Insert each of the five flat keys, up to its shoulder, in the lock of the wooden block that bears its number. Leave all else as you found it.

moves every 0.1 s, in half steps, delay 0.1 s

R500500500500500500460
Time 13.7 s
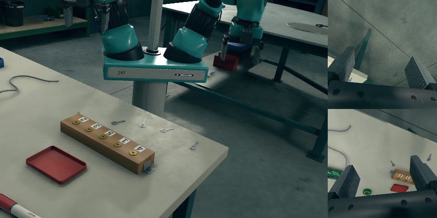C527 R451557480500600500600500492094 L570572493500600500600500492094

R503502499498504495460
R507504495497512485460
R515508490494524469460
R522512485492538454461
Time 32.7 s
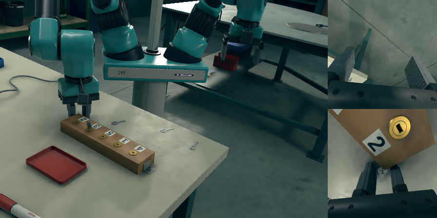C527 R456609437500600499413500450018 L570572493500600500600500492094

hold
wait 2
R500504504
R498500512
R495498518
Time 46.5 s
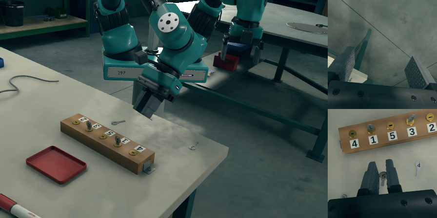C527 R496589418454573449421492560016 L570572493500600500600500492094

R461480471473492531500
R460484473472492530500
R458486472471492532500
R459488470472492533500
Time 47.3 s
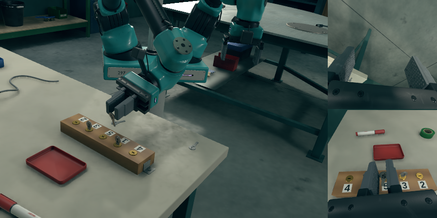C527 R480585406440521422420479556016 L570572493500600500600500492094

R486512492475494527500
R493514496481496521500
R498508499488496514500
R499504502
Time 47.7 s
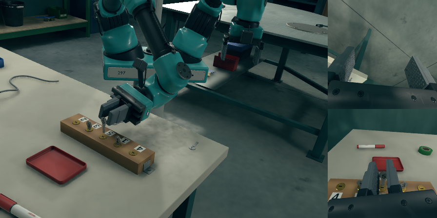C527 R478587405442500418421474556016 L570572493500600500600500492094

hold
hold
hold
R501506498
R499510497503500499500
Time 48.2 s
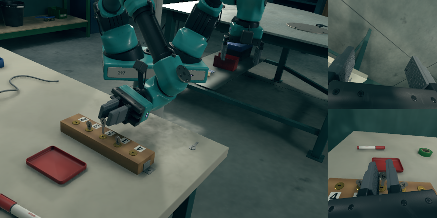C527 R478587405442499418421474556016 L570572493500600500600500492094

R499510497
R500506500
R502506501
R500506500
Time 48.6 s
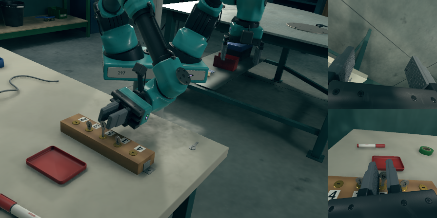C527 R478589405442500418421474556016 L570572493500600500600500492094

hold
R500502500
hold
hold
R498504499507502495500
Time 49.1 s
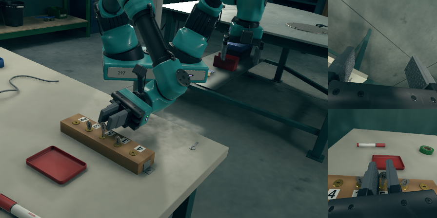C527 R478589405442500418421474556016 L570572493500600500600500492094

R498508499515504490500
R497512498521506487500
R496514495525508484500
R498514496521508484500
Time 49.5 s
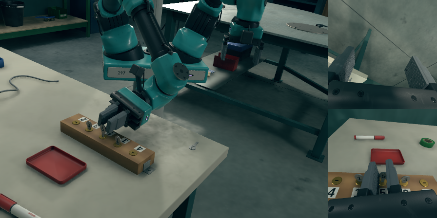C527 R477592404439518422421473555016 L570572493500600500600500492094

R499512497516506488500
R498512499508502493500
R498510499
hold
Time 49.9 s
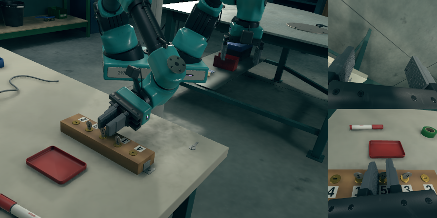C527 R477594404439526425421474555016 L570572493500600500600500492094

hold
R498506499500500500510
R498506499500500500509
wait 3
R500498500
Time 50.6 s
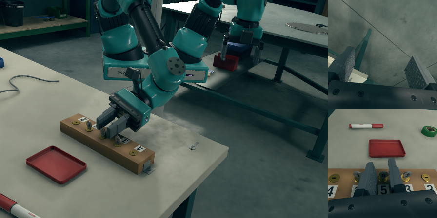C527 R477595404439526425421473555025 L570572493500600500600500492094

R500498500502500497509
R502496501506502494500
R502492505511504488500
R502490508518506480500
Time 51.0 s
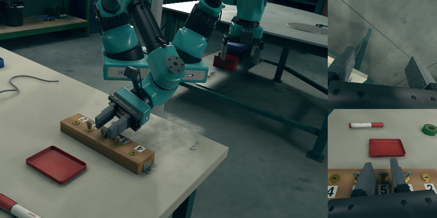C527 R477594404439531427421474555034 L570572493500600500600500492094

R501488514523506476500
R503488523524506474500
R504488530522506473500
R504494534522506473500
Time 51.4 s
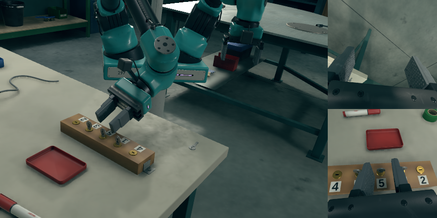C527 R478592408443553437419480556034 L570572493500600500600500492094

R501498535524506474500
R500502537524506474500
R499506538524508474500
R500510537524508474500
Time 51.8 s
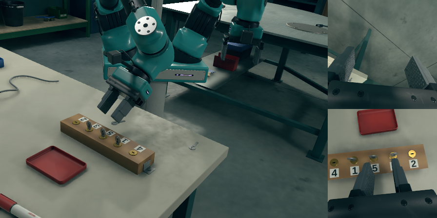C527 R478591416453572450419486557034 L570572493500600500600500492094

R500514537525506473500
R497516537525506473500
R495520536524506474500
R498522536524506474500
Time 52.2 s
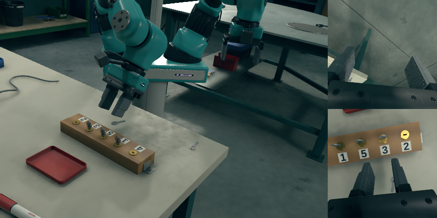C527 R478594424467588467420492559034 L570572493500600500600500492094

R497526533525508473500
R497526526524508474500
R497528521524506474500
R498526515524506474500
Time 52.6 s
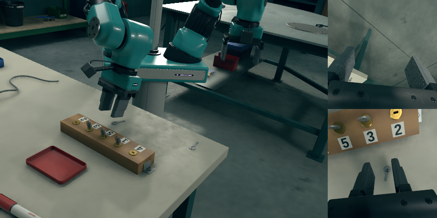C527 R478599431483597484422497562034 L570572493500600500600500492094

R498522508520506477500
R500516504514504483500
R499510502510502490500
R500504500506502494500
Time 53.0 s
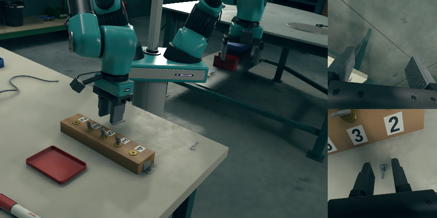C527 R478603432497600497424500565034 L570572493500600500600500492094

hold
R500500500500500500500
hold
R500506500500500500493
R500516500500498500500
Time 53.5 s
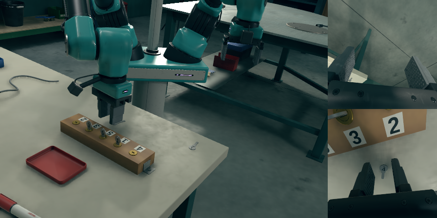C527 R478604432500600499424500565034 L570572493500600500600500492094

R500522500
R500520500500498500500
R498516499
R498512499
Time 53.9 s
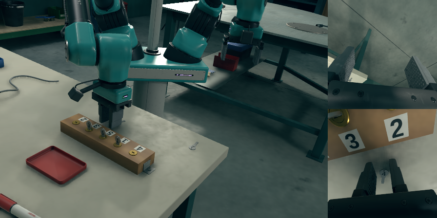C527 R478608432500600500423500564027 L570572493500600500600500492094

R500508500
hold
hold
R500506500500500500482
hold
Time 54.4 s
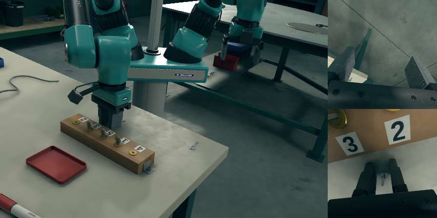C527 R477609432500600500423500564026 L570572493500600500600500492094

hold
hold
hold
R500506500499500502493
R500504500
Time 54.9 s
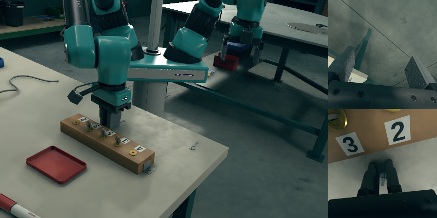C527 R477609432500600500423500564016 L570572493500600500600500492094

R500500500
R501490498494498506500
R503476495485496514500
R507464488477496521500
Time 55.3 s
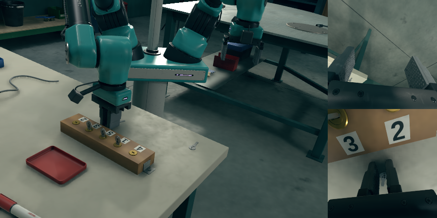C527 R477607432496600496423499563016 L570572493500600500600500492094

R509458480474494526500
R511456472473494528500
R514458467472494530500
R517462461472494530500
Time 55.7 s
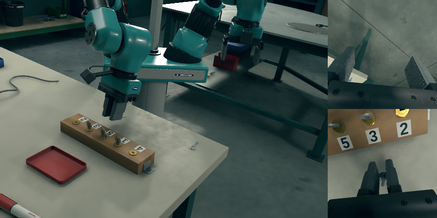C527 R480598427478595476420497560016 L570572493500600500600500492094

R520464456472492530500
R520468456472492530500
R521474455472494530500
R520476452470494529500
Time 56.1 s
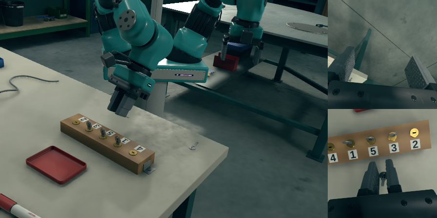C527 R484591417460580455418491557016 L570572493500600500600500492094

R522480453470494529500
R524480454472494530500
R522484453472494530500
R522488453472492530500
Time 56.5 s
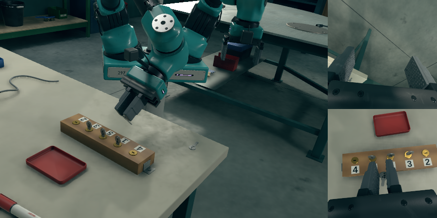C527 R488586407448558438418486556016 L570572493500600500600500492094

R522492453472492530500
R523494456470494529500
R521498459470494529500
R519504467472494530500
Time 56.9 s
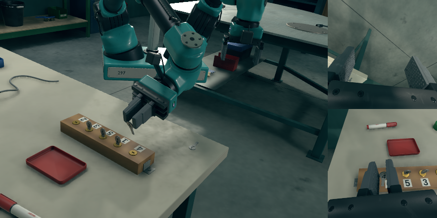C527 R493584397441531425419480555016 L570572493500600500600500492094

R517510475473494528500
R512512484475494525500
R507512492480494519500
R504508498488496514500
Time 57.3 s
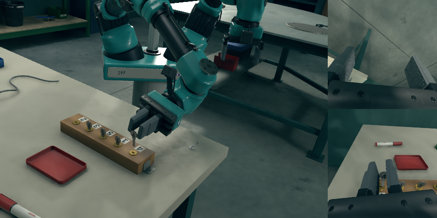C527 R496586392442505419421475556016 L570572493500600500600500492094

R500504500494500506500
R500502500
hold
hold
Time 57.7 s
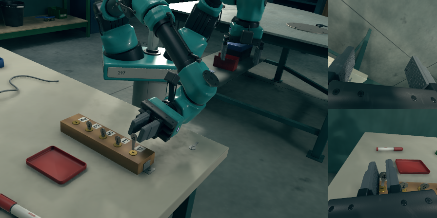C527 R496587392442499418421474556016 L570572493500600500600500492094

R500504500502500501500
R503508499
R503508499
R500506500
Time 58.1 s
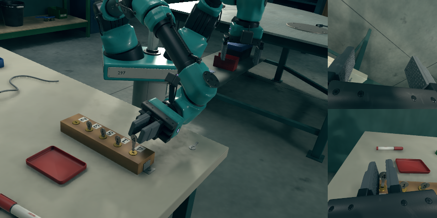C527 R497588391442499418421473556016 L570572493500600500600500492094

R500508500
R500508500
hold
R500502500
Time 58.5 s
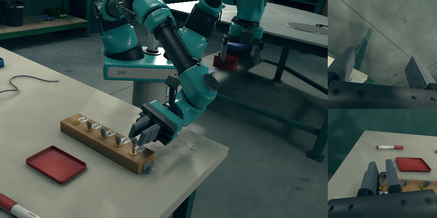C527 R497589392442499418422473556016 L570572493500600500600500492094

hold
hold
R500504500507502495500
R498508499516504488500
R498512496522506485500
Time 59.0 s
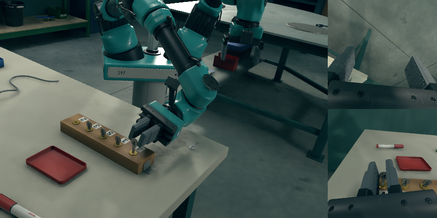C527 R497590391441504419421473556016 L570572493500600500600500492094

R496514495525508484500
R498514496522508485500
R498512499516504488500
R498512499508502493500
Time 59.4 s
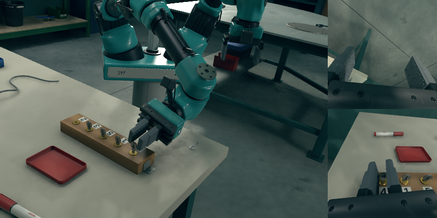C527 R496593391438523425422473556016 L570572493500600500600500492094

R498512499
hold
hold
R498506499501500498510
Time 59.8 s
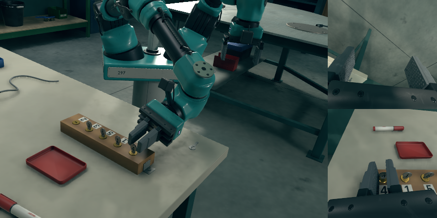C527 R496594391438526426421473556016 L570572493500600500600500492094

R498506499501500498509
hold
hold
R502500501500500500509
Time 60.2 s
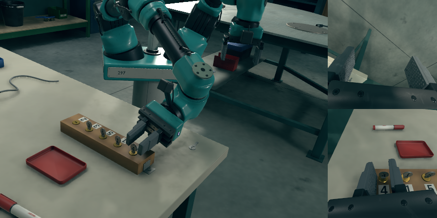C527 R496595391439527426421473556025 L570572493500600500600500492094

R503496502504498498500
R505492503508498493500
R508488507517498487500
R515486513526496483500
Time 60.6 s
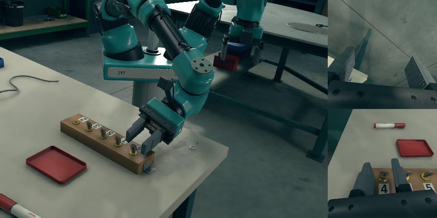C527 R497593392441535427419474553034 L570572493500600500600500492094

R528484520528496479500
R537486523529496477500
R543492526529496477500
R546496528529496477500
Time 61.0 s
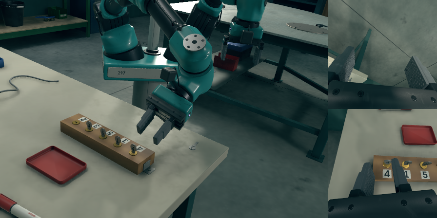C527 R505590397451559436414477545034 L570572493500600500600500492094

R550502529531496478500
R550504529530496480500
R550508529529496477500
R550514529529496477500
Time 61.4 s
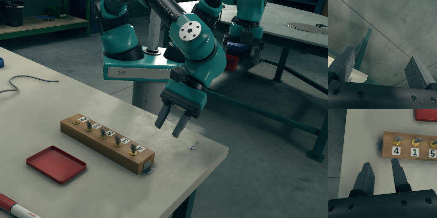C527 R516591403464579450409482538034 L570572493500600500600500492094

R550518526529496477500
R550524526529494477500
R543528522529496477500
R536532518528496479500
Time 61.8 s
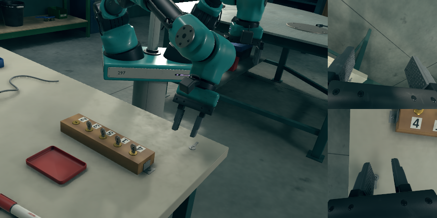C527 R526596409480592468406490532034 L570572493500600500600500492094

R525532512528496479500
R516530509528496479500
R507524504522496482500
R503518499517498487500
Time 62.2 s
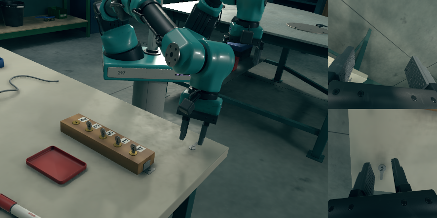C527 R530602411494599486404499528034 L570572493500600500600500492094

R502510501
hold
hold
hold
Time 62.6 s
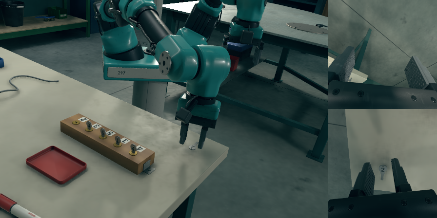C527 R530603411497599489404500527034 L570572493500600500600500492094

hold
R501510498500498500493
R503522499
R503524499502498501500
R503518499
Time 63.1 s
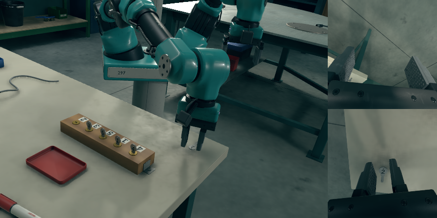C527 R531606411497599490404500526027 L570572493500600500600500492094

R500514500
R500510500
R500506500
hold
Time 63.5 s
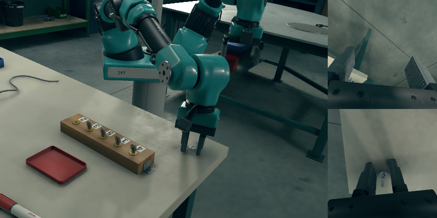C527 R531608411497599490403500526027 L570572493500600500600500492094

hold
R500506500500500500482
hold
hold
hold
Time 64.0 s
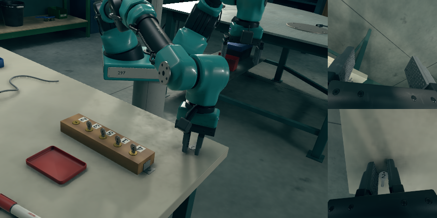C527 R531608411498599490403500526017 L570572493500600500600500492094

hold
hold
hold
R500508504503500499500
R499508506505500498500
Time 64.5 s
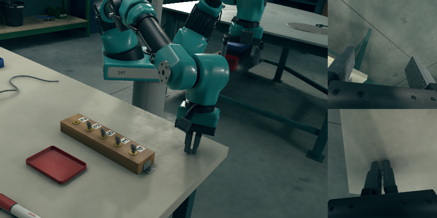C527 R531608411498600491403500526008 L570572493500600500600500492094

R497508510510500499500
R497510510511500497500
R496510507508500498500
R496506507505498498500
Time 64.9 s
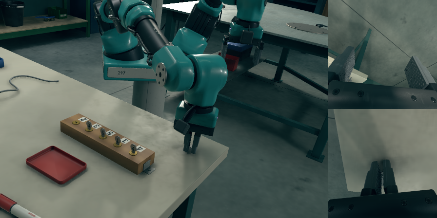C527 R530608412500600497403501526008 L570572493500600500600500492094

R497500505
R494486503494500506500
R485470503483502513500
R471456502474502517500
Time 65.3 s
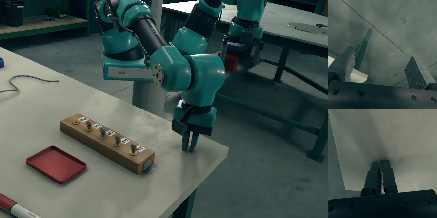C527 R529606413497600495403499526008 L570572493500600500600500492094

R454454504469502519500
R441454506468502521500
R435458505467502522500
R429464503467502522500
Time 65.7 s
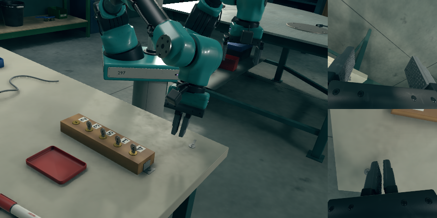C527 R520598414485596475404492528008 L570572493500600500600500492094

R426468504467502522500
R425472506467502522500
R425476506467502522500
R424480505467504522500
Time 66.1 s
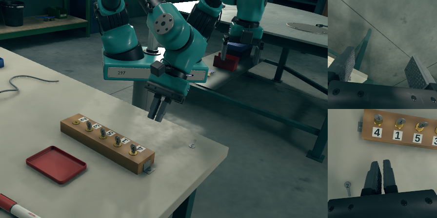C527 R502590415468580450407483533008 L570572493500600500600500492094

R422482504467504522500
R424484505468502523500
R424486505467504522500
R422488504467504522500
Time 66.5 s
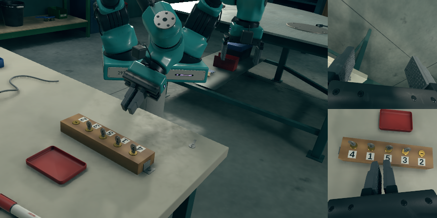C527 R485586416455559432411477539008 L570572493500600500600500492094

R421490506467504522500
R425494506467504522500
R433498505466504524500
R444504505466504524500
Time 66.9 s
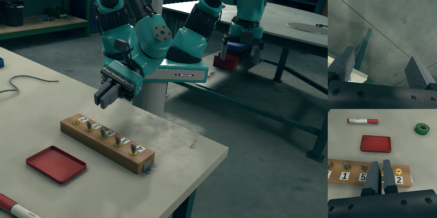C527 R468584417447532422416474547008 L570572493500600500600500492094

R456508505465502521500
R470510504470502517500
R482512504478504515500
R492510502485504510500
